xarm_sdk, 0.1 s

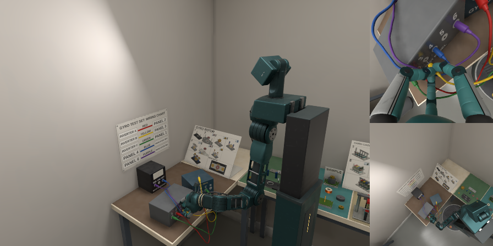R 301 329 66, 64 3 -77, -71 -34 -61, 0, tips 0 2 144, 10 6 151, -10 6 150. Base. Camera -456 961 867, 72 -62 -31, -67 -75 -4
arm.set_servo_cartesian([301.2, 329.2, 66.1, -141.3, -11.0, -73.5])
arm.set_gripper_position(0)
arm.move_thumb(0.0, 1.6, 143.7)
arm.move_index(9.9, 5.7, 150.9)
arm.move_middle(-9.8, 5.6, 150.5)
base.move(0.0, 0.0, 0.0)

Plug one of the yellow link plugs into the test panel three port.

arm.set_servo_cartesian([303.2, 328.0, 66.0, -141.3, -11.0, -74.0])
arm.set_gripper_position(186)
arm.move_thumb(0.0, 14.3, 134.2)
arm.move_index(-26.1, -15.3, 117.4)
arm.move_middle(25.0, -14.3, 117.9)
base.move(0.1, 0.0, 0.0)
